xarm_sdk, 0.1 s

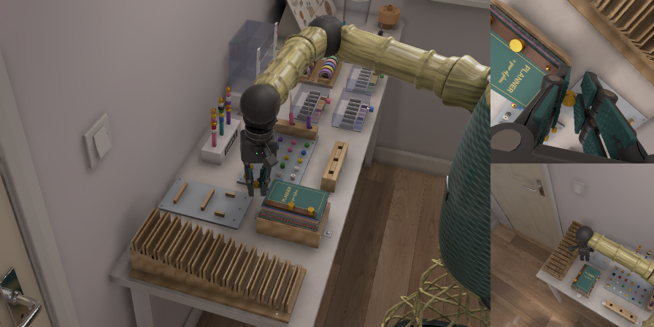R 632 33 163, 1 0 -100, 95 31 1, 17. Base. Camera 425 1061 1091, 17 -75 -64, -97 -23 1
arm.set_servo_cartesian([632.5, 32.8, 163.4, 179.6, -0.1, 107.8])
arm.set_gripper_position(125)
base.move(0.0, 0.0, 0.0)

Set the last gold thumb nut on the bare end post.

arm.set_servo_cartesian([598.7, 40.1, 149.7, 180.1, -0.3, 117.8])
arm.set_gripper_position(3)
base.move(0.0, -0.1, 0.0)
